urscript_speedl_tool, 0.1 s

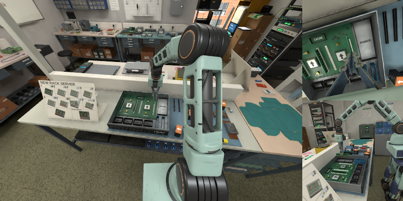R 32 558 562, 0 100 0, 99 0 -13, 2. Base. Head -1 47. Camera 697, 0 73 68, 100 0 0

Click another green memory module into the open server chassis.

speedl(in_tool([-0.047, -0.225, 0.040, 0.00, 0.00, 0.00]), a=5)
rq_move(255)
set_base([0.000, 0.000, 0.00])
set_head([0.00, 0.00])
